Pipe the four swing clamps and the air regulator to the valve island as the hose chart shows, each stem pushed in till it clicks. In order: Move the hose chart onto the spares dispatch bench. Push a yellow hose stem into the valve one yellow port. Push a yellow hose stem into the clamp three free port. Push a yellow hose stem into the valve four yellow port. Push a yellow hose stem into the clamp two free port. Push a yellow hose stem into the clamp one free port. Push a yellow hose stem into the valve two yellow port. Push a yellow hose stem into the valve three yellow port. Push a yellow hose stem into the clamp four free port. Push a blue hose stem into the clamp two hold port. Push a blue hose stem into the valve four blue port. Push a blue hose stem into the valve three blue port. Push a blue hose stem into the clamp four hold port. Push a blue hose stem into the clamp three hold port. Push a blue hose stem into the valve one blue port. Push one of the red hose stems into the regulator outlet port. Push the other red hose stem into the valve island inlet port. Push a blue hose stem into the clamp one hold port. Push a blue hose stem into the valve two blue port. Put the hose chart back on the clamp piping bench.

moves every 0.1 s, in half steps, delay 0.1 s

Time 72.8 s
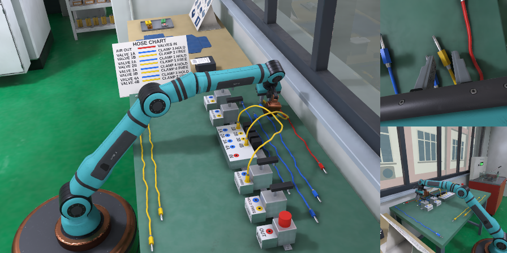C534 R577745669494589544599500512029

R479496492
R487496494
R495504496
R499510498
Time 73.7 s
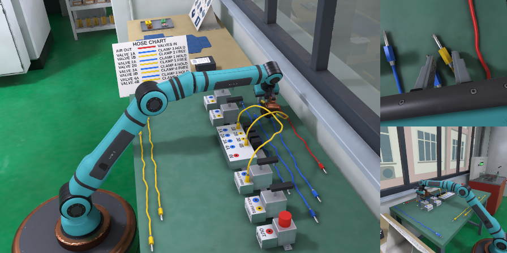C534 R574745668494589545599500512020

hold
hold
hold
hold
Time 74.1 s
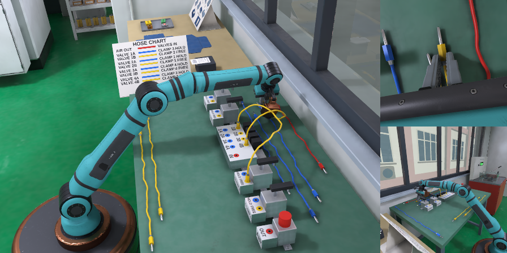C534 R574746668494589545599500513011

hold
R498490499
R496474499498500499500
R487442494491494493500
R476412489485488487500
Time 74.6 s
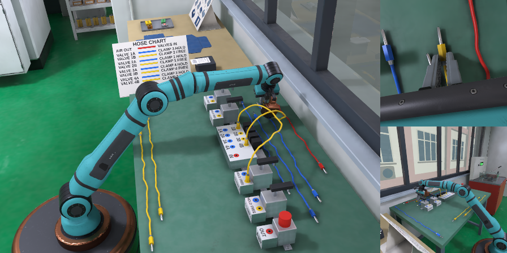C534 R574745668494589545599500513011

R460394480473478478500
R446392471463470470500
R432400463456462461500
R422410457452458455500
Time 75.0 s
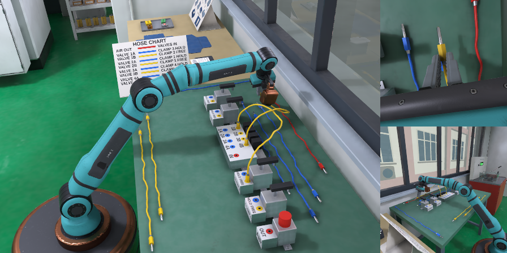C534 R568728664502596529596490527011

R416424453450458454500
R411432450448456451500
R408442447449456451500
R404446445451456450500
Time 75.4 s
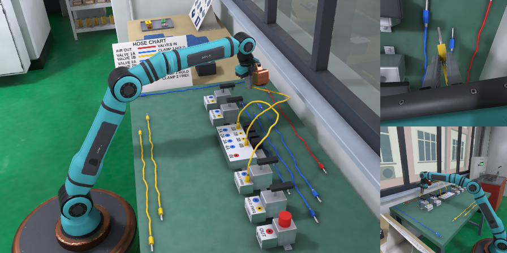C534 R556717658520598507583479551011

R402452441453456449500
R402456440452454448500
R405464439452454448500
R408472437454452449500
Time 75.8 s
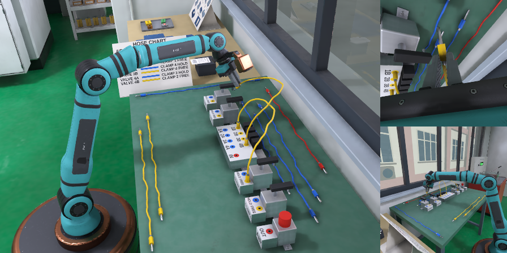C534 R540709648549586489559476577011

R413486435458452449500
R420502436460450452500
R428526440464450454500
R441548446468452461500
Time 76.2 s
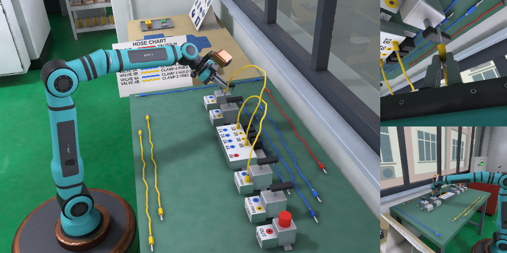C534 R526706637576564487529485595011

R455564458476460469500
R470570469483470479500
R481560481489480487500
R489544491
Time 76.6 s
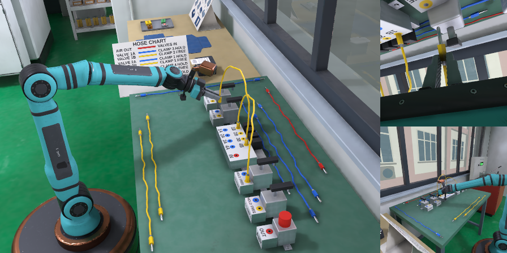C534 R518716630589546499503498600011

R495522495
hold
hold
hold
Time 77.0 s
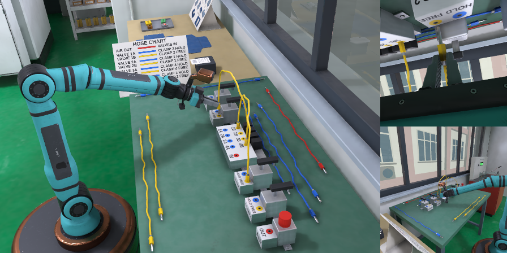C534 R517722629590544502498500600011

hold
hold
R497502497
R499506496
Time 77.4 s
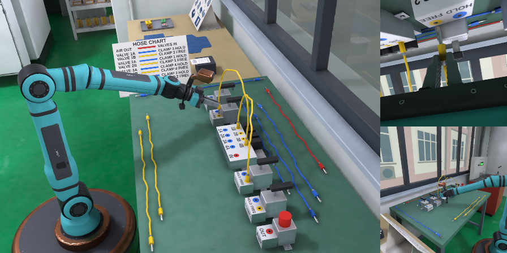C534 R517722629590544501498500600011

R499514496
R499518498
R498514499
hold
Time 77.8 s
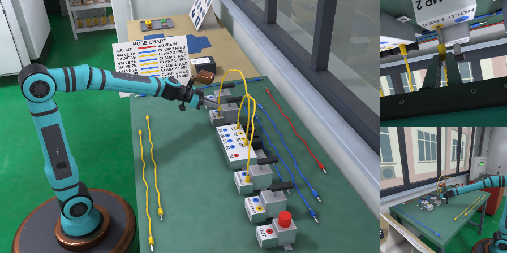C534 R517724628590544501498500600011

R498502499502498499500
hold
hold
hold
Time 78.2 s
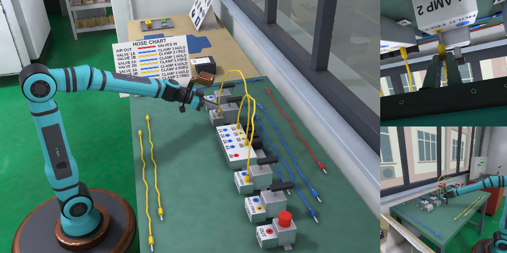C534 R517725628590544502497500600011

R498504499
R498512499
R498518499
R498518499
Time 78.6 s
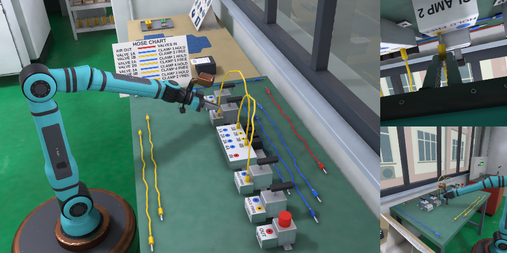C534 R517726628590543502497500600011

R498512500
R498506500
R498500500
R498498500500500502511
